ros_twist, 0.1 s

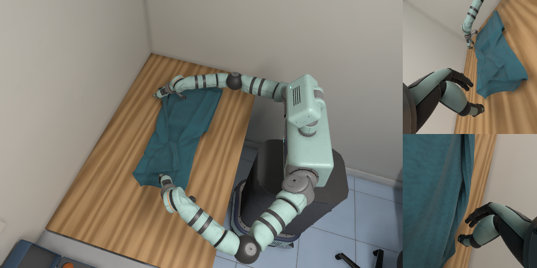R 778 -341 846, 26 -59 -76, 82 55 -14, 28, tips 13 19 104, 18 59 105, 4 59 105. L 612 273 991, 25 -4 -97, -41 90 -14, 44, tips 13 -11 105, 18 -67 105, 3 -68 106. Base. Camera 449 698 2061, 4 -55 -83, -99 -15 5

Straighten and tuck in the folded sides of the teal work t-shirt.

right_twist: {linear: {x: -0.006, y: -0.004, z: -0.037}, angular: {x: 0.00, y: 0.00, z: 0.00}}
right_gripper: {position: 0.028}
right_thumb: {thumb_x: 0.000, thumb_y: 0.000, thumb_z: 0.000}
right_index: {index_x: 0.000, index_y: 0.000, index_z: 0.000}
right_middle: {middle_x: 0.000, middle_y: 0.000, middle_z: 0.000}
left_twist: {linear: {x: 0.000, y: 0.000, z: 0.000}, angular: {x: 0.00, y: 0.00, z: 0.00}}
left_gripper: {position: 0.044}
left_thumb: {thumb_x: 0.000, thumb_y: 0.000, thumb_z: 0.000}
left_index: {index_x: 0.000, index_y: 0.000, index_z: 0.000}
left_middle: {middle_x: 0.000, middle_y: 0.000, middle_z: 0.000}
cmd_vel: {linear: {x: 0.000, y: 0.000}, angular: {z: 0.00}}
